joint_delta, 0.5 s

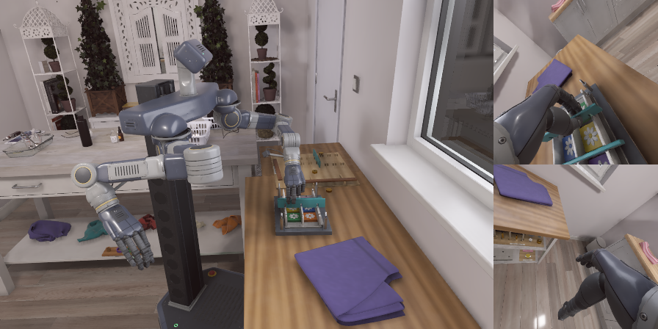R joints 45 101 89 111 -75 -115 -135, 140 -526 202, 0 0 -100, 96 -27 0, 96, tips 15 -12 123, 21 106 124, 4 106 125, -13 107 122, -28 104 102. L joints 47 73 -94 110 76 -54 -8, 413 44 94, 2 -1 -100, -36 93 -2, 1, tips 14 -39 124, 24 -54 125, 6 -55 125, -10 -43 55, -22 -42 51. Torso joints 531. Base. Camera 716 -1077 755, -36 84 -40, 93 37 -5

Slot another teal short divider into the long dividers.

L503483483493483512493499t501482493i498510496m499511494r500500500l500500500 B500500500
